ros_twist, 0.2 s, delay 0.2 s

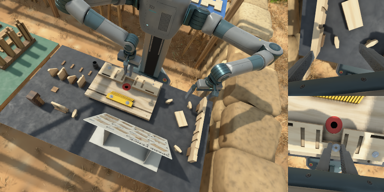R 477 -55 925, 0 -1 -100, 0 -100 1, 23. L 470 408 941, -1 0 -100, 38 -93 -1, 128. Base. Camera 1047 154 1748, -48 -6 -87, -34 93 13

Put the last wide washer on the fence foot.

right_twist: {linear: {x: -0.030, y: 0.264, z: 0.013}, angular: {x: 0.00, y: 0.00, z: 0.00}}
right_gripper: {position: 0.000}
left_twist: {linear: {x: 0.000, y: 0.000, z: 0.000}, angular: {x: 0.00, y: 0.00, z: 0.00}}
left_gripper: {position: 0.128}
cmd_vel: {linear: {x: 0.000, y: 0.000}, angular: {z: 0.00}}
